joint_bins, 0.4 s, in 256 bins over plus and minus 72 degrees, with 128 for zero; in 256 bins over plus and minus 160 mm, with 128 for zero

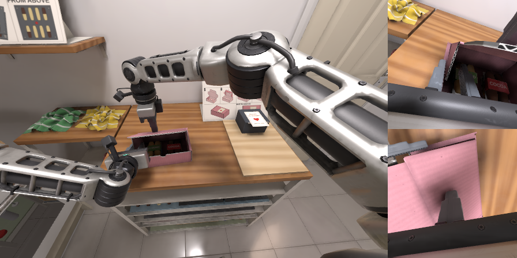R joints 103 -9 -113 52 116 -80 -34, 506 69 142, -1 -1 -100, 100 0 -1, 0. L joints 89 37 -127 128 -2 -86 121, 469 140 94, 92 0 -40, 2 -100 3, 26. Torso joints 447. Base. Head -10 42. Camera 122 -14 467, 73 -13 -67, -17 -98 0

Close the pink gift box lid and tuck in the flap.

128 128 128 128 128 128 128 0 125 134 132 138 126 122 122 61 128 128 128 128 128 128
